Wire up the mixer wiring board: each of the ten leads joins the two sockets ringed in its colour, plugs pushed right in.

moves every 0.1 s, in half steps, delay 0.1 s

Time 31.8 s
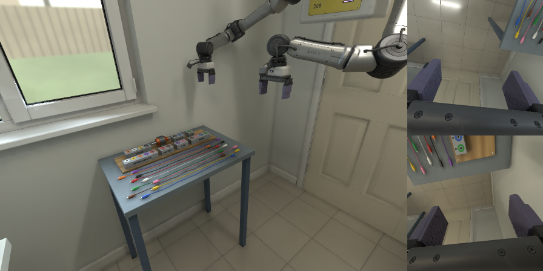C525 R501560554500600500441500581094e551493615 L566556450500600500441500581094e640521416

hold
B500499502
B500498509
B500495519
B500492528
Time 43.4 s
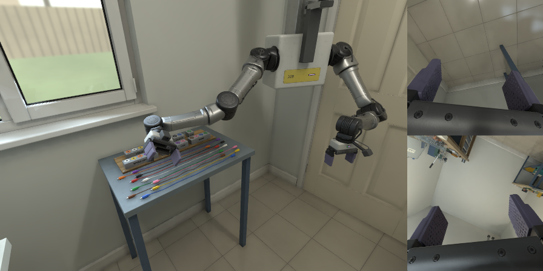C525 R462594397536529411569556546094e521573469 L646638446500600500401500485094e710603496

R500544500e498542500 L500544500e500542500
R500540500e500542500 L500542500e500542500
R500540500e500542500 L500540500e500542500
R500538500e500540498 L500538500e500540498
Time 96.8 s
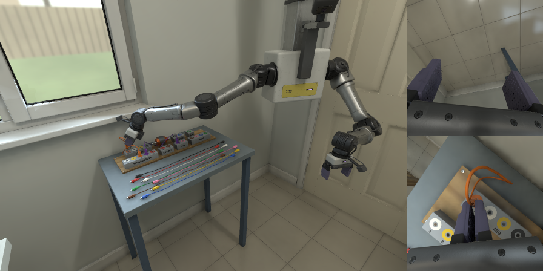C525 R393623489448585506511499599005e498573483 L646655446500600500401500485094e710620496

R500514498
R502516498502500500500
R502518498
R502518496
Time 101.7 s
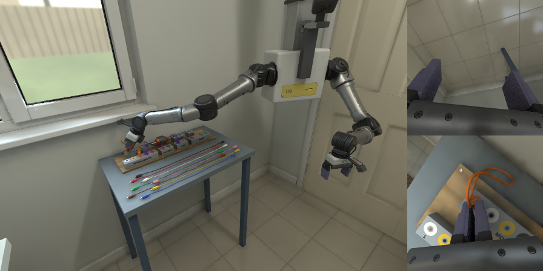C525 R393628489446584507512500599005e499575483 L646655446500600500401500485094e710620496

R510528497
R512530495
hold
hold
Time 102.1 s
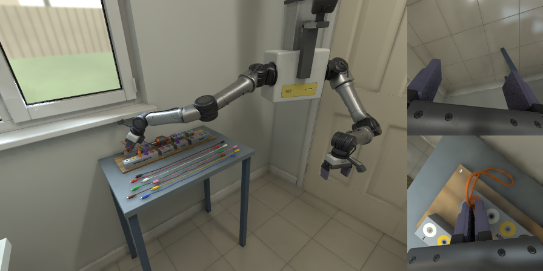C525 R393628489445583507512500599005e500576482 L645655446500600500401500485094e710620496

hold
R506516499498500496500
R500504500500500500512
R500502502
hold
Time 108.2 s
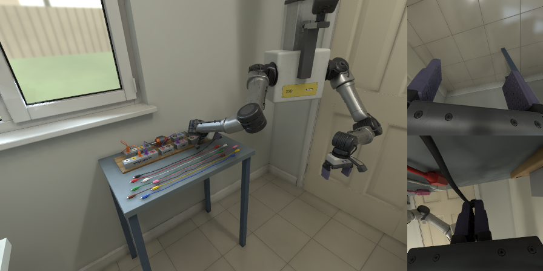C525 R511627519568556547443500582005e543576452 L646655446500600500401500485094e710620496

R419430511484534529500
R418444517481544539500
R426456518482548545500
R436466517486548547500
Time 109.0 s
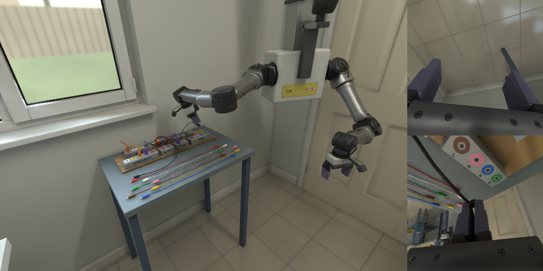C525 R482609525533595499505499600005e518559461 L646655446500600500401500485094e710620496

R451490510508550551500
R451494508514550549500
R451498506518550548500
R450504502522550544500
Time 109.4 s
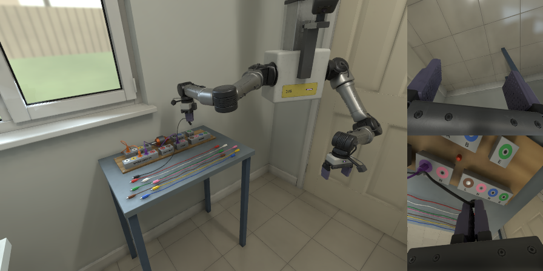C525 R472608527497600502541499591005e521560459 L646655446500600500401500485094e710620496

R448510502527550542500
R444516501531548541500
R440524501533546537500
R438538503532542529500
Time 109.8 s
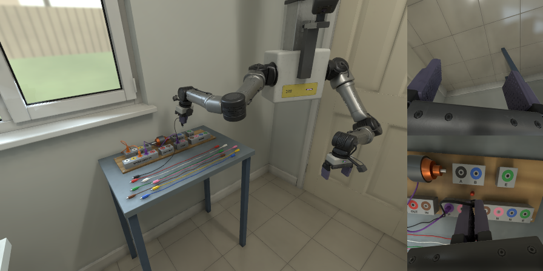C525 R460611527474592528570498571005e530571456 L646655446500600500401500485094e710620496

R437548507526534522500
R453550510517518513500
R471546510
R490530505
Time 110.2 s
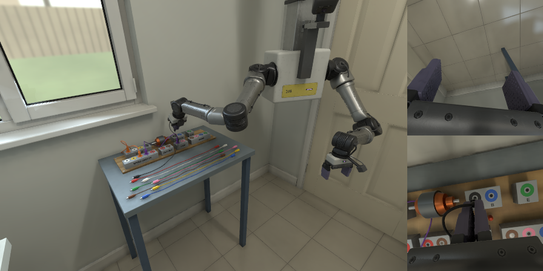C525 R450620529470585544581499559005e530581459 L646655446500600500401500485094e710620496

hold
R500500500
hold
hold
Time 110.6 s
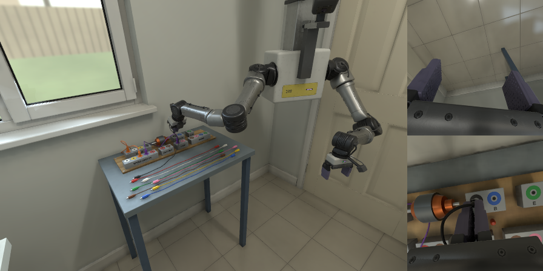C525 R450622529470585544581498559005e529581460 L646655446500600500401500485094e710620496

R500506500
R500510500
R502512500
R502512500
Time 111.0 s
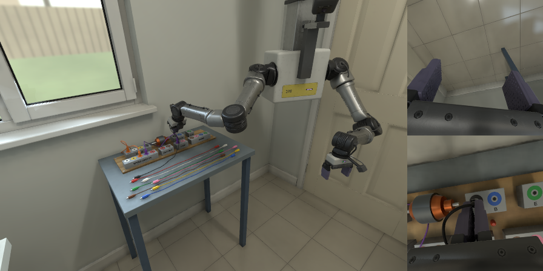C525 R450623529470585544581498559005e529582460 L646655446500600500401500485094e710620496

R500514500
R500516500
R502518500
R506520499
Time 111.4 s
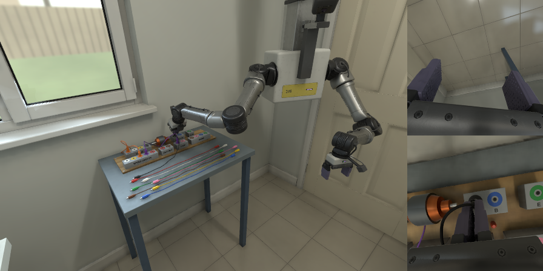C525 R450626529469584544581498559005e530584460 L646655446500600500401500485094e710620496

R508526499
R510530499
R510532499496500496500
R510528499
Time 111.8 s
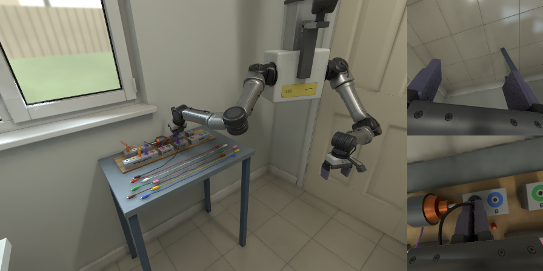C525 R450628529468583545581499559005e531585460 L646655446500600500401500485094e710620496

R510526497
hold
hold
R504516500496500498500
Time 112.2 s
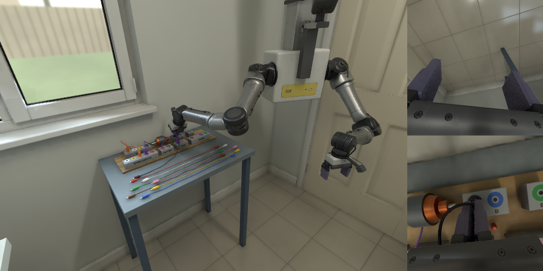C525 R450628529468583546581499559005e532585460 L645655446500600500401500485094e710620496

R500506500498500500513
R500504502
hold
R498502500
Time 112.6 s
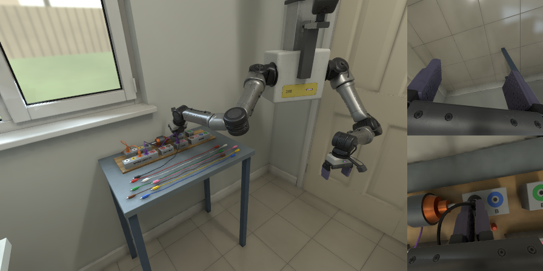C525 R450628529468583545581499559016e531586460 L646655446500600500401500485094e710620496

hold
R500498500500500500500
R502496498
R507480487
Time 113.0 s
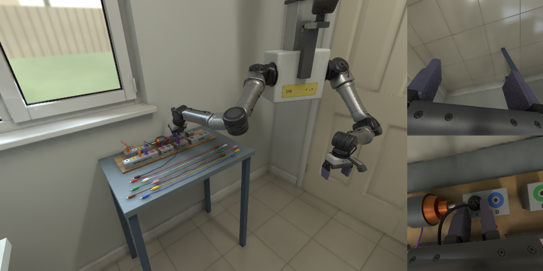C525 R450628529468583545581499559018e531585460 L646655446500600500401500485094e710620496

R510462471
R515446445496504498500
R519442423493510493500
R524452408479524486500
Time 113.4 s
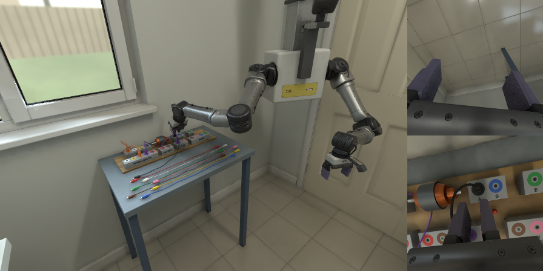C525 R453618519471585544583499556018e536578455 L646655446500600500401500485094e710620496

R530466404465538481500
R528478410458546480500
R522488411453548482500
R513494413451550486500
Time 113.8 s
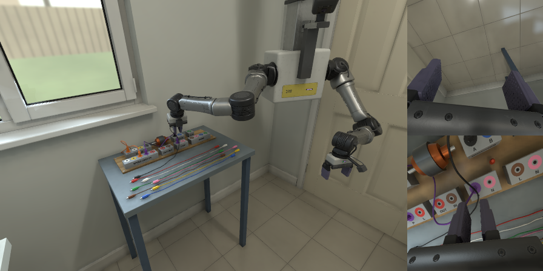C525 R459612499493597523596500530018e535561452 L646655446500600500401500485094e710620496

R505498412451550490500
R493502413450548494500
R483504416450548500500
R473506419450548504500
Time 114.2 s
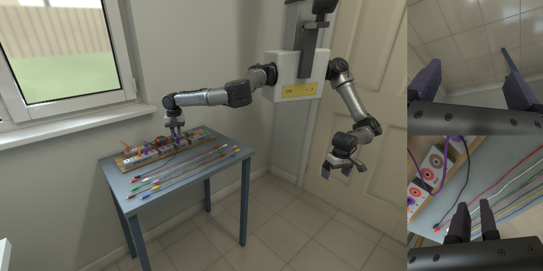C525 R458612481500599488600500494018e531549453 L646655446500600500401500485094e710620496

R464508423449548510500
R454512430451548514500
R447514435452548518500
R439518443454548522500
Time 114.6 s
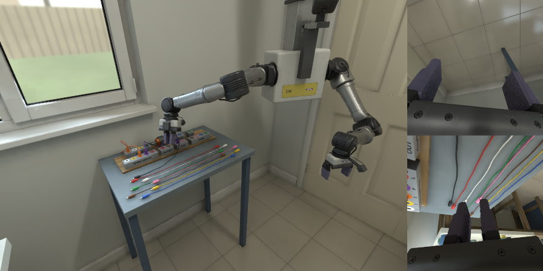C525 R449615466482589457592500460018e527544455 L646655446500600500401500485094e710620496

R432520452456548526500
R427526460459548529500
R425532466463548533500
R426540468471544532500
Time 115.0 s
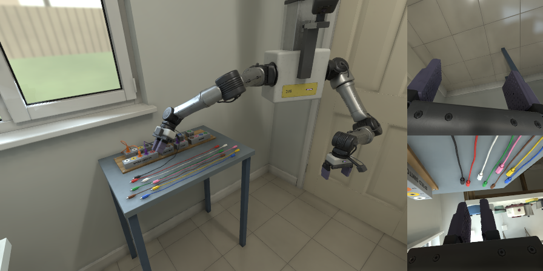C525 R434619456449566445573499432018e524547457 L646655446500600500401500485094e710620496

R434546470478536528500
R452548474487522517500
R472542480
R487526489
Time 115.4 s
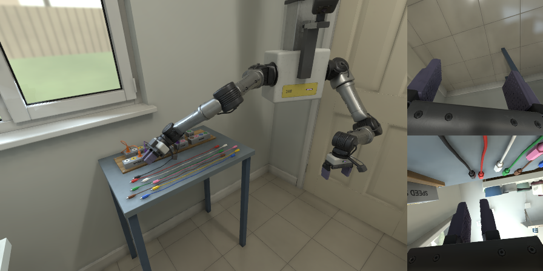C525 R424629450433553449560499420018e521559459 L646655446500600500401500485094e710620496

hold
hold
hold
R485512491502500502495
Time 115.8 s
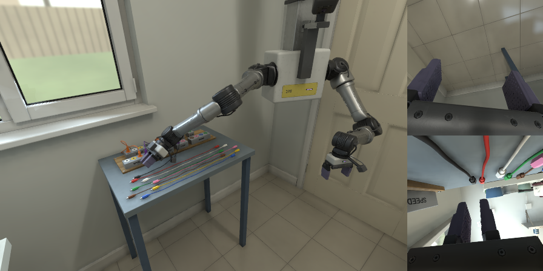C525 R423630450432553449560499420018e521560459 L646655446500600500401500485094e710620496

R469524481
R466532479
R471532482
R483530489
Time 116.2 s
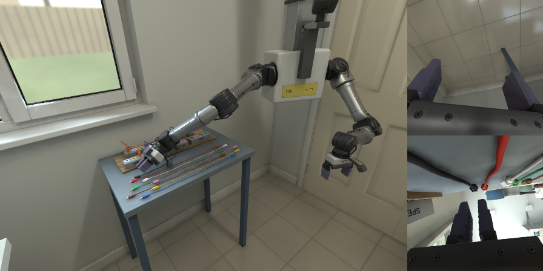C525 R417636446432553449560500420013e517566463 L646655446500600500401500485094e710620496

R492524495
R498518500
R500512500e506520501
hold
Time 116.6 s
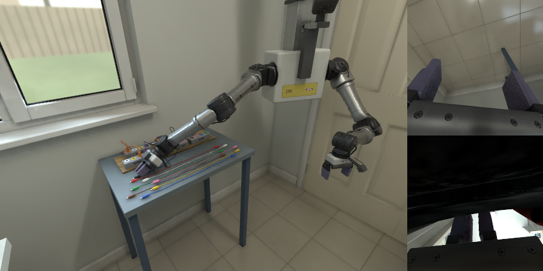C525 R416640445432553449560500420013e516570465 L646655446500600500401500485094e710620496

hold
R502502498500500500488
hold
hold
hold
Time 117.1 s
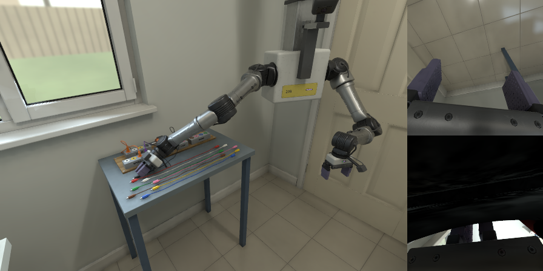C525 R416640445432553449560500420008e516571464 L646655446500600500401500485094e710620496

hold
hold
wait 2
R503480506
R509454515500500498500
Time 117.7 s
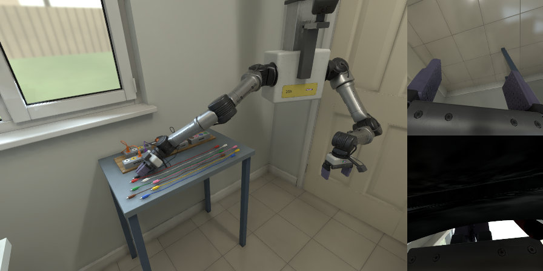C525 R416639445432553449560500420005e517570464 L646655446500600500401500485094e710620496

R509430531502498496500
R508416545507494493500
R503418562516482481500
R498426572527472470500
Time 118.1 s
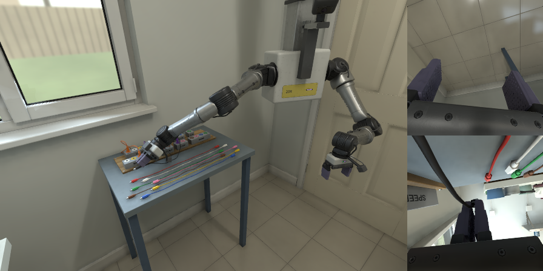C525 R418624452436557449563500422005e516555462 L646655446500600500401500485094e710620496

R492440576535466465500
R490452571541464463500
R488464565547462466500
R489472559549460470500
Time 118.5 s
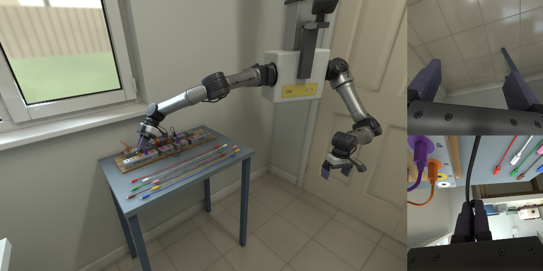C525 R417613467465582455580501440005e506547470 L646655446500600500401500485094e710620496

R489478555551460472500
R489482553552462476500
R490488549556462483500
R490494547555460487500
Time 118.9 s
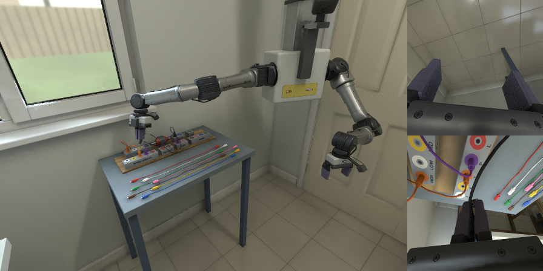C525 R414608478492598483594502466005e498553479 L646655446500600500401500485094e710620496

R492500546555460491500
R494506546557460495500
R496514548556460499500
R498524550554462503500
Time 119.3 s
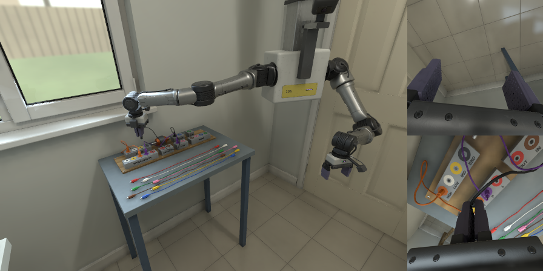C525 R413608488496597523600505496005e496561482 L646655446500600500401500485094e710620496

R497540554548466504500
R497552554538472505500
R496552544522484504500
R498544528
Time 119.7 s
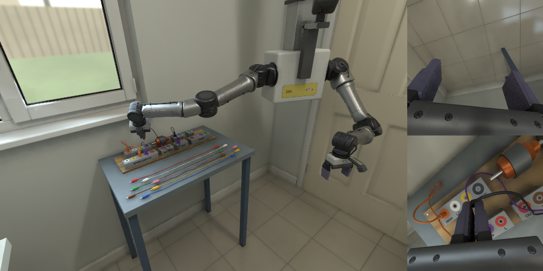C525 R412617499486585550598505520005e500574481 L646655446500600500401500485094e710620496

R497526512
hold
hold
hold
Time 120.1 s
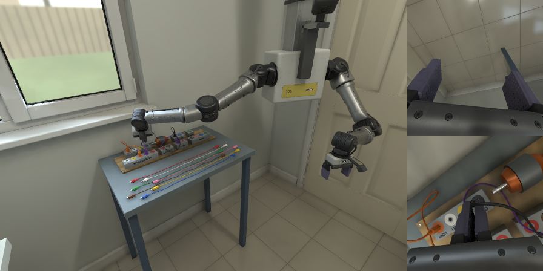C525 R412622502485585551598505521005e500576482 L646655446500600500401500485094e710620496

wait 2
R500506498
R500510498e500496500
R500514498
R500514498
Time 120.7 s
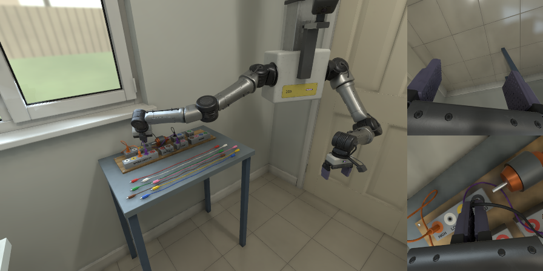C525 R412623501485585551598505521005e500576482 L646655446500600500401500485094e710620496

R502514500
R504516500
R504518498
R504518496
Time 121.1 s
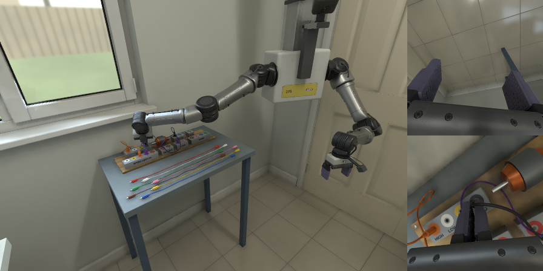C525 R412626501485585551598505521005e500577482 L646655446500600500401500485094e710620496

R506524497
R508528497
R510530497
R510524499
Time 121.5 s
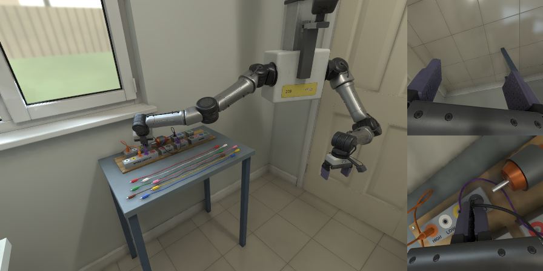C525 R412628501484584552598506521005e501579482 L646655446500600500401500485094e710620496

R512524497
hold
hold
hold
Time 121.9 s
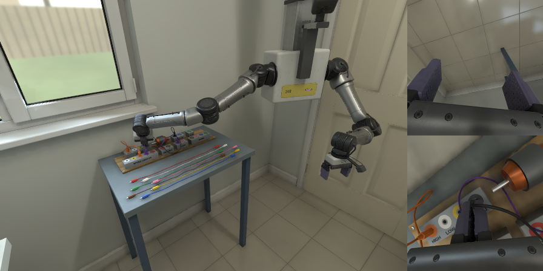C525 R412628501484583553598506521005e502579482 L645655446500600500401500485094e710620496

R506514499498500500500
R500504500500500500512
R500502500
hold
R500502500
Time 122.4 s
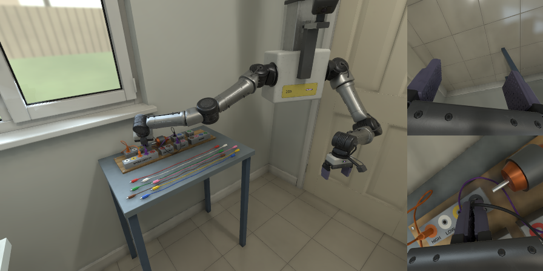C525 R412628501483583553598506521007e501579482 L646655446500600500401500485094e710620496

hold
hold
R500496500
R503480488
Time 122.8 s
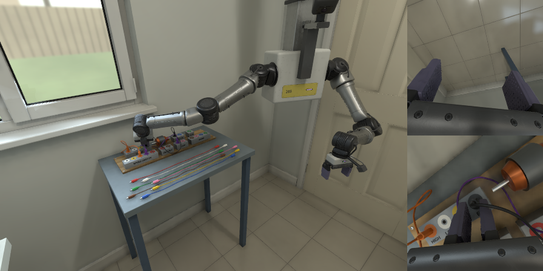C525 R412628501484583553598506521017e501579482 L646655446500600500401500485094e710620496

R509462471
R515448447496502500500
R520442429490508497500
R521450419474520496500e498438482
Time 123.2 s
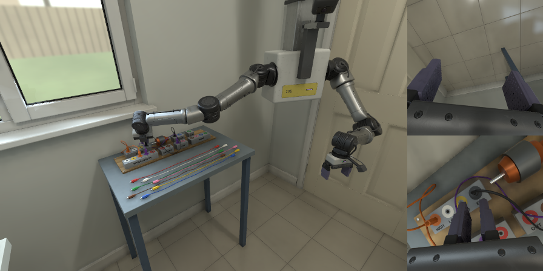C525 R414619494484584551598506519017e503573477 L646655446500600500401500485094e710620496

R519464417458530494500
R517478423448536496500
R514488433446538497500
R511496443444540501500
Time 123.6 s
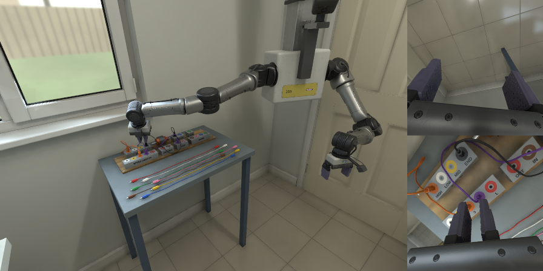C525 R418612477496597526600506496017e501561476 L646655446500600500401500485094e710620496

R509500447443540505500
R506504448445538511500
R506506452447538516500e531466466
R508510454446538520500e539462463
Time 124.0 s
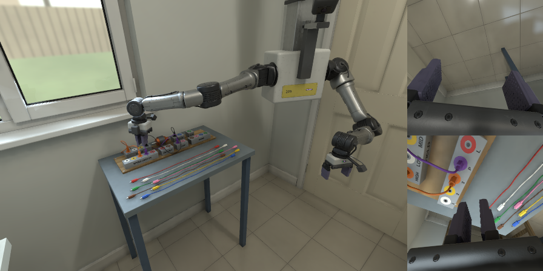C525 R420612466492599487594503466017e505554471 L646655446500600500401500485094e710620496

R508514456448538524500
R508518458451538528500
R508520458453538530500
R510524457455538534500
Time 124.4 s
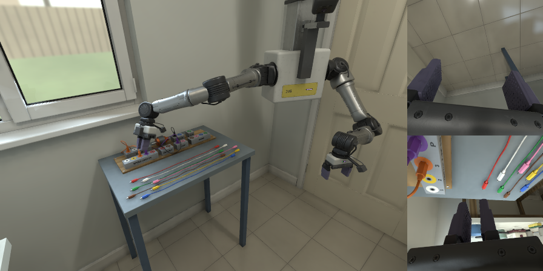C525 R422616456464582455578501438017e514549464 L646655446500600500401500485094e710620496

R508530456459538537500
R506540456467534535500
R502548458473528532500
R497548466484518521500
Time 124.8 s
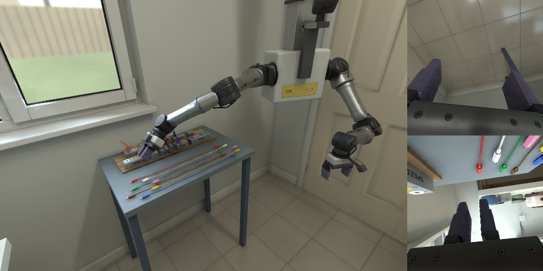C525 R423624447434557450561500421017e523557458 L646655446500600500401500485094e710620496

R494542475
R493522487
hold
R500500500
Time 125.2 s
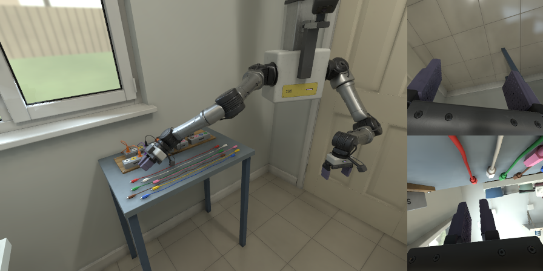C525 R422630444431553451558501419017e524563458 L646655446500600500401500485094e710620496

hold
hold
hold
R485510489500502500496
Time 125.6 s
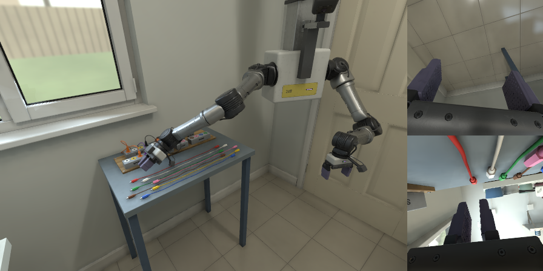C525 R422630444431553451558500419017e524564458 L646655446500600500401500485094e710620496

R472522478500504500500
R468530475
R474532480498502500500
R483530489498502500500
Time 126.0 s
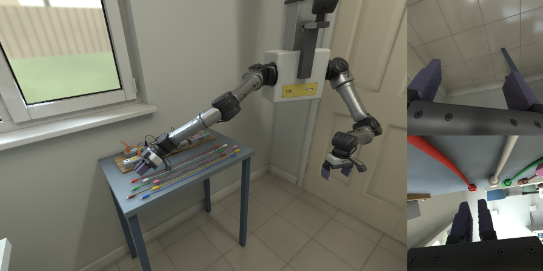C525 R416635439430553452556500417013e519569462 L646655446500600500401500485094e710620496

R492526495500502500500
R498518498
R500512498
hold
